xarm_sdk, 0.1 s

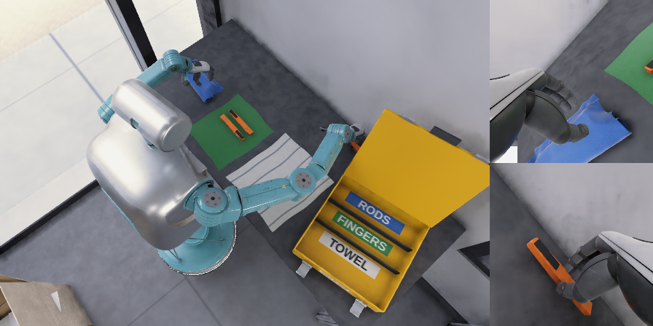R 725 -366 35, 4 -21 -98, 99 -9 6, 17, tips 15 29 124, 21 62 125, 3 61 126. L 479 290 93, 0 0 -100, -99 17 0, 36, tips 15 -21 124, 21 -72 126, 4 -73 125. Base. Camera -9 -535 1339, 24 30 -92, 71 -70 -4
right.set_servo_cartesian([724.5, -365.8, 35.1, 176.7, 11.6, 84.0])
right.set_gripper_position(150)
right.move_thumb(15.4, 29.5, 124.2)
right.move_index(20.9, 61.5, 125.4)
right.move_middle(3.4, 61.2, 125.7)
left.set_servo_cartesian([478.7, 289.8, 93.1, 179.9, 0.1, -99.8])
left.set_gripper_position(320)
left.move_thumb(15.2, -21.4, 124.1)
left.move_index(21.0, -72.1, 125.6)
left.move_middle(4.0, -72.9, 125.5)
base.move(0.0, 0.0, 0.0)

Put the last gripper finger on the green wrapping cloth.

right.set_servo_cartesian([714.6, -343.4, 60.0, 176.8, 11.6, 84.1])
right.set_gripper_position(18)
right.move_thumb(16.3, 45.2, 119.5)
right.move_index(21.0, 52.5, 122.7)
right.move_middle(3.9, 55.6, 123.4)
left.set_servo_cartesian([478.7, 290.2, 93.0, 179.9, 0.1, -99.7])
left.set_gripper_position(322)
left.move_thumb(15.4, -21.1, 124.1)
left.move_index(21.0, -72.0, 125.6)
base.move(-0.1, 0.2, 0.0)
